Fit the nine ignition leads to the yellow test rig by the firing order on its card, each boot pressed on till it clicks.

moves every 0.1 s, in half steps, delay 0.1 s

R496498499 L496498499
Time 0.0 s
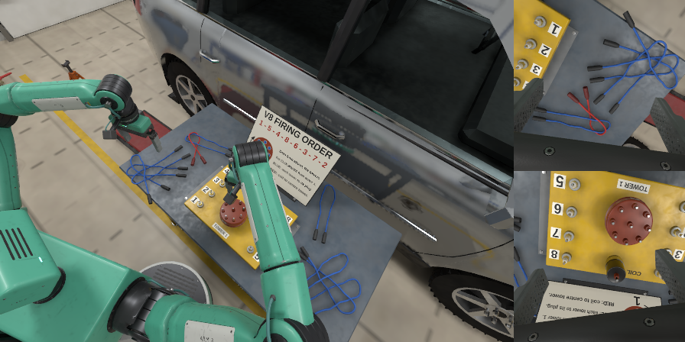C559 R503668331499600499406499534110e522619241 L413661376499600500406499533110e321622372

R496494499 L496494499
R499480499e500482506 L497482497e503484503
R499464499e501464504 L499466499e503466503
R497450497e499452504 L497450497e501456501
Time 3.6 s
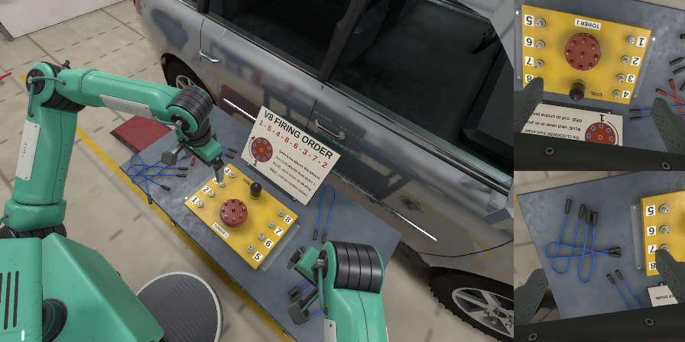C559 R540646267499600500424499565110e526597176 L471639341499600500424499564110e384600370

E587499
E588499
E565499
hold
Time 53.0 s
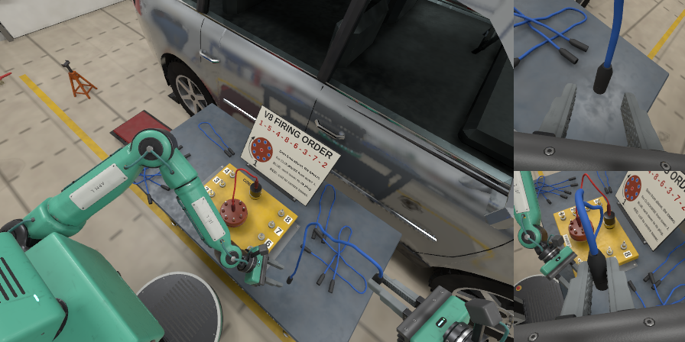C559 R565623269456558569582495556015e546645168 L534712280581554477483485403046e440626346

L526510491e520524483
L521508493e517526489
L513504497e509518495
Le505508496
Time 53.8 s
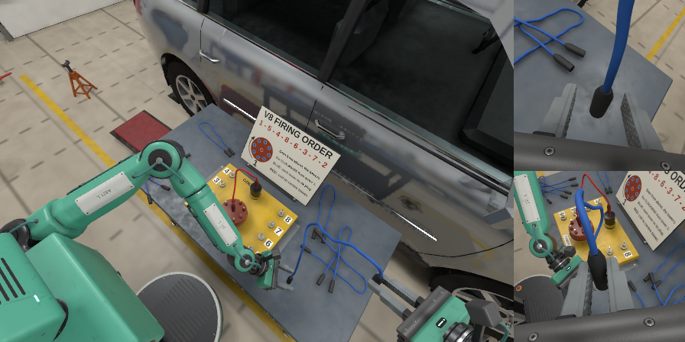C559 R565623269456558569582495557015e546646168 L543716277580555476482484403046e444631342

hold
hold
hold
hold
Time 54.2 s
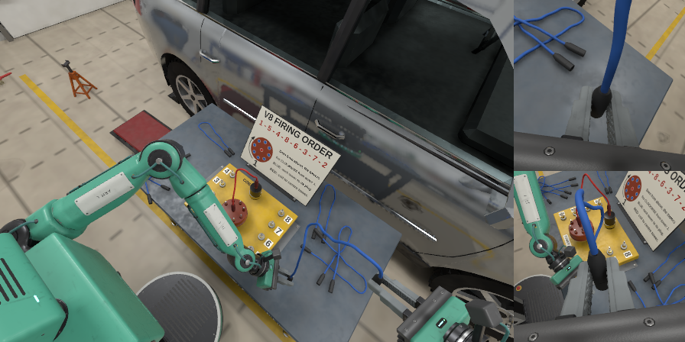C559 R565623269456558569582495557015e546646168 L543716277580555476482484403015e444631342

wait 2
R484498506 L485484504502502499500
R470500517 L472470513
R444502533e499496498 L448466528503504500500
R426504548e501492504 L426472543503504500500
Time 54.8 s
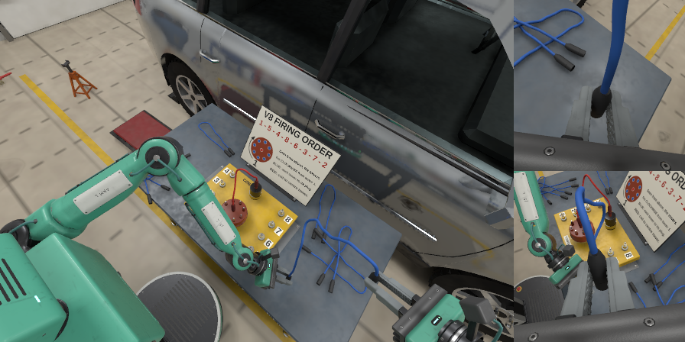C559 R563623270456558569582495556015e546646168 L541714278580555476481485403015e442628344

R415504557e505492512 L412478554503504497500
R414506563e507490518 L411482558503506497500
R416508564 L414484563504506499500
R417508563 L416486564503506500500
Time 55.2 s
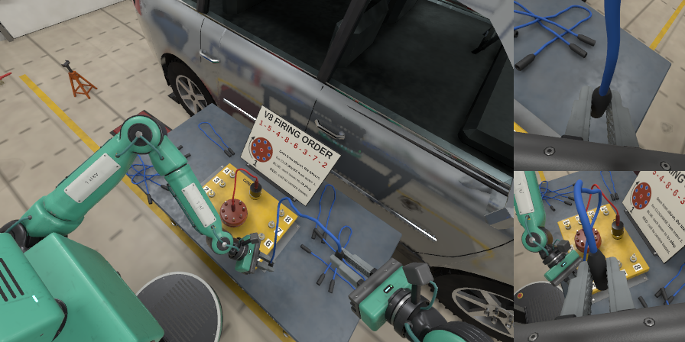C559 R547625282457559568582495556015e546644170 L524709289580555475478487403015e429623357

R419506565 L418488568503504500500
R418506568 L419488572504504499500
R419506572e511472548 L422488575504506499500
R421506573e509466552 L424488578504506499500
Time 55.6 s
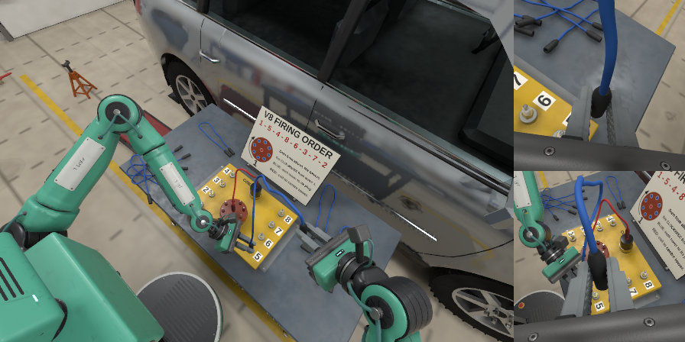C559 R530627296457559568582495556015e549640177 L507706303579555474475490404015e411620370

R423504574e508464560 L429488580504506499500
R427506576e509468568 L434486583504506499500
R432506577e507466575 L439488587503506500500
R437508578e504468577 L445490590503506500500
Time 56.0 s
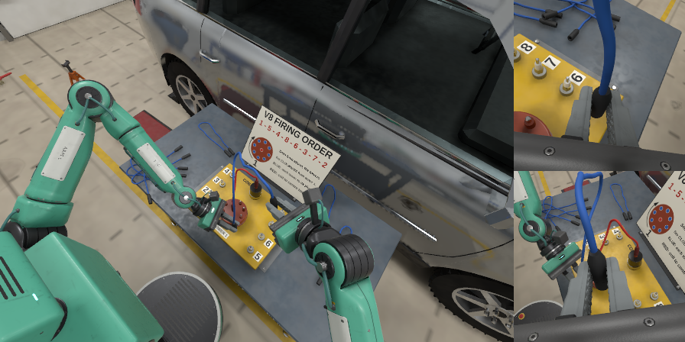C559 R514629312457559568582495556015e551633189 L492704321579555472470493405015e388619380

R451508572e500472572 L454492595506506501500
R468510565 L465496599506508501500
R500518550 L491506596507510502500
R527534532501500502500 L517522587505512503500
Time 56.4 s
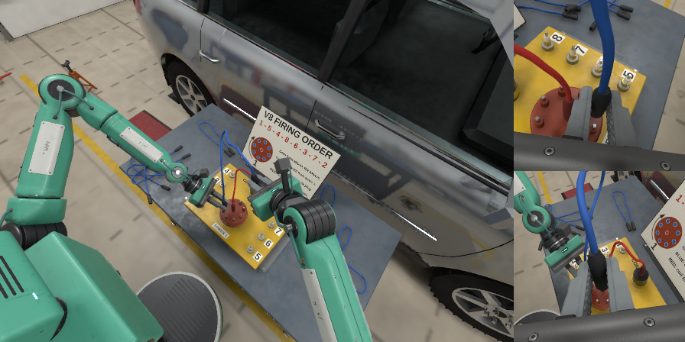C559 R505631326457559568582495557015e551627204 L484702338577556470466496406015e368620384

R547560510503498503500 L550536557505510503500
R553584492505496503500 L569544524506508501500
R543600480508496504500e515564464 L563538497506506501500
R525604474508494504500 L544526487
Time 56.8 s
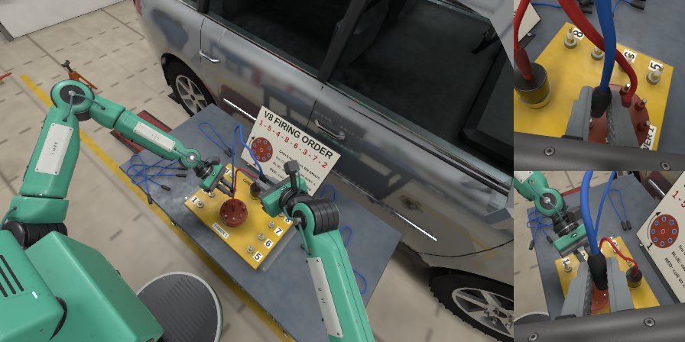C559 R511641332455558568582495557015e554635204 L489708354574558466459498409015e374627387

R510602474507494502500 L520510489
R504604476507496502500
R503604479505496503500
R506604479504494505500e501550479
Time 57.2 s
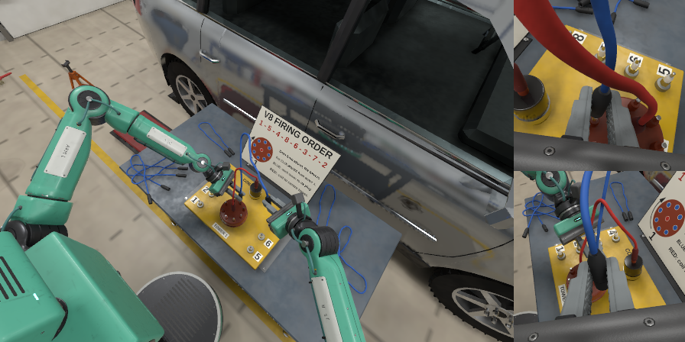C559 R516663328451552570580494560015e555648196 L498713352573559465457500410015e380630387

R508604478505494506500
R508604478505496506500
R508604478504496507500
R508604481502494509500
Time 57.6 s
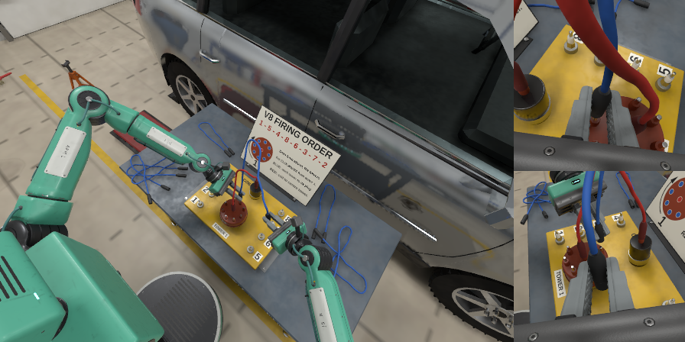C559 R518689322446546570577495563015e555659190 L498713353573559465457500410015e380630386

R505604488503494510500
R501602494505496509500e498552510
R494592502504498505500
R488576507503498503500
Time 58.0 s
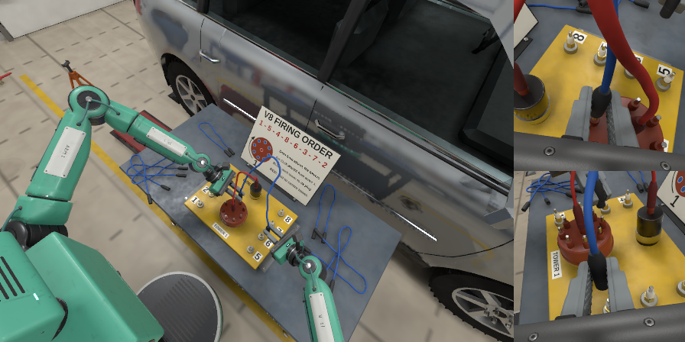C559 R520711320440540569575499566015e554671189 L498713353573559465457500410015e380630386

R482556512
R485534513501498502500
R489516509
hold
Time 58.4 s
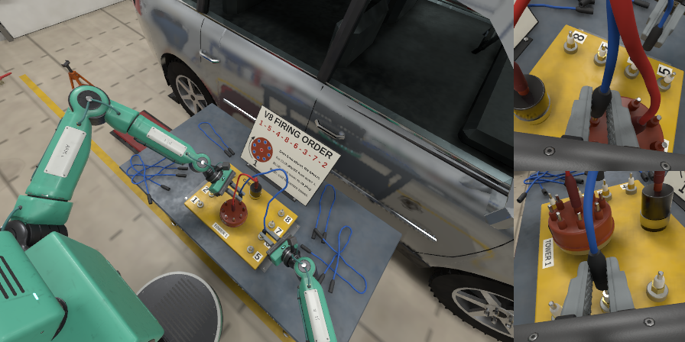C559 R517724322438538569574500567015e554678193 L498713353573559465457500410015e380630387

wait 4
R499498498
hold
hold
hold
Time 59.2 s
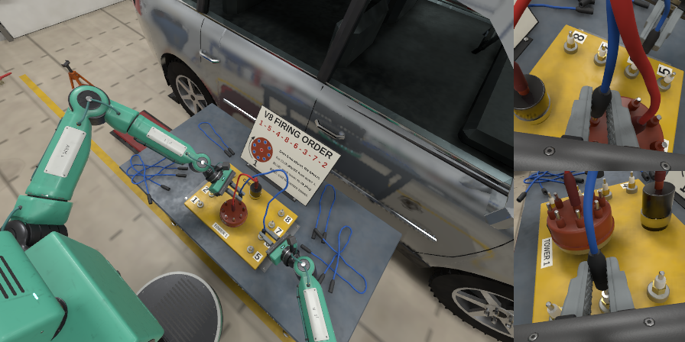C559 R517724322438537569574500567015e554679194 L498713353573559465457500410015e380630387

R495506504501500502500 L497506497
R495516507503500503500 L496514495499500498500
R494518505503500503500 L497518497
R497514503 L497516500
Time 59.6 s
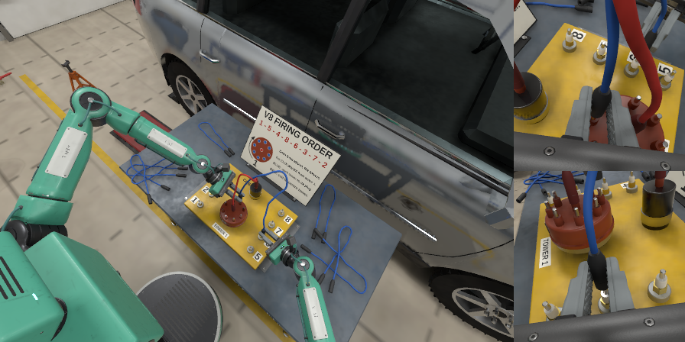C559 R517727323437536569574500567015e554681195 L498715352573558465457499410015e381632387

R497514500 L497516500
R497516500 L497516497
R497518500 L497518497
R499524498 L497522500
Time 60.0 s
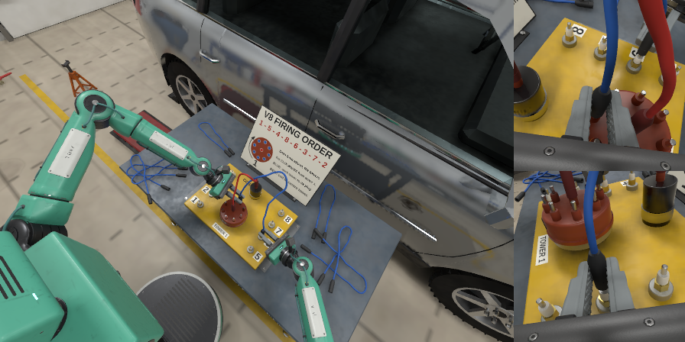C559 R517730324437535570574500567015e553683195 L498719352573558465457500410015e381636388

R499528498 L497528500
R499530498 L497530500
R499530498 L497530500
hold
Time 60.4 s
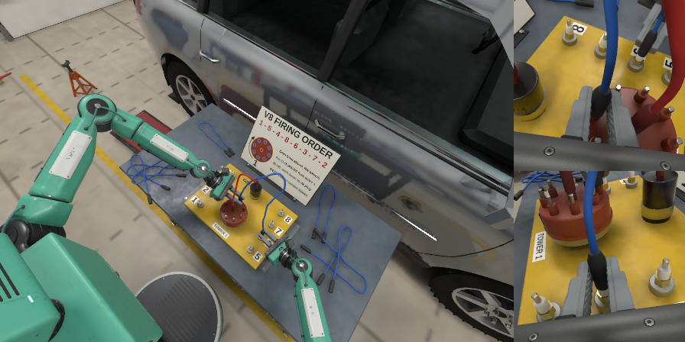C559 R517732324437533570574499567015e553686196 L498721352574557465457500410015e381640389

hold
R500512497 L497512500
R500502497 L497502500
R499498498e505482503 L497498500
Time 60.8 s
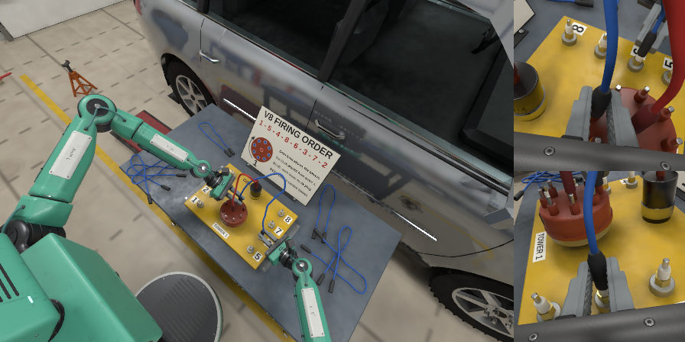C559 R517732324437534570574500567015e553686196 L498721352574557465457500410015e381640389

R499496498e504486505 L497496500
hold
hold
hold
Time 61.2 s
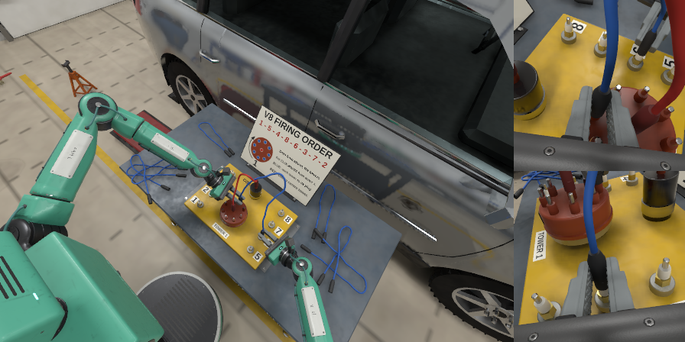C559 R517732324437535569574500567015e553684196 L498721352573558465457499410015e381638389

R500496497500500500510 L497494500500500500510
R500496497500500500507 L497494500500500500507
hold
R496498498
